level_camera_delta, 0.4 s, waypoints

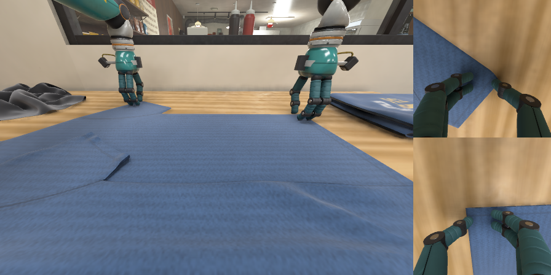R 256 127 363, 0 100 -1, 0 -1 -100, 31, tips 0 -25 146, 12 24 146, -12 24 146. L -250 129 497, 0 100 0, -1 0 100, 32, tips 0 25 146, 12 -23 146, -12 -23 146. Base. Head 0 30. Camera 948, 0 50 87, 100 0 0

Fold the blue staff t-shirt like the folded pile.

R500507500501499500501t500500500i500500500m500500500 L500505500500500499501t500500500i500499500m500499500 B499500500 E500500
